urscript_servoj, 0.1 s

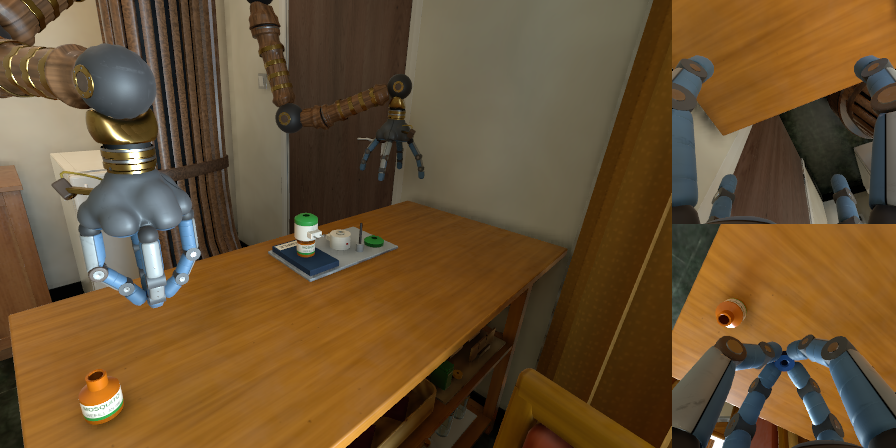R joints 91 52 -92 88 53 -87 -62, 528 -637 139, 0 1 -100, 49 87 0, 17, tips 0 -17 178, 18 0 178, 0 20 178, -19 0 178. L joints -2 11 11 103 -2 -114 81, 599 305 156, 0 0 -100, 0 -100 0, 195, tips 0 110 179, 110 0 179, 0 -110 179, -110 0 179. Torso joints 566. Base. Camera 953 -932 427, -39 85 -36, 90 43 4
servoj([1.5895, 0.9110, -1.6040, 1.5394, 0.9167, -1.5245, -1.0809]) # right
rq_move(233) # right
set_thumb([0.000, -0.017, 0.178]) # right
set_index([0.018, 0.000, 0.178]) # right
set_middle([0.000, 0.020, 0.178]) # right
set_ring([-0.019, 0.000, 0.178]) # right
servoj([-0.0372, 0.1923, 0.1887, 1.7934, -0.0390, -1.9812, 1.4064]) # left
rq_move(0) # left
set_thumb([0.000, 0.110, 0.179]) # left
set_index([0.110, 0.000, 0.179]) # left
set_middle([0.000, -0.110, 0.179]) # left
set_ring([-0.110, 0.000, 0.179]) # left
set_torso([0.566])
set_base([0.000, 0.000, 0.0000])

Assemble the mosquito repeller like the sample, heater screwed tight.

servoj([1.5756, 0.9313, -1.5791, 1.4071, 0.9379, -1.4631, -1.1879]) # right
rq_move(252) # right
set_thumb([0.000, -0.004, 0.170]) # right
set_index([-0.001, 0.001, 0.167]) # right
set_middle([0.000, 0.000, 0.167]) # right
set_ring([0.000, -0.002, 0.167]) # right
servoj([-0.0371, 0.1921, 0.1887, 1.7919, -0.0392, -1.9796, 1.4062]) # left
set_base([0.000, 0.000, -0.0001])
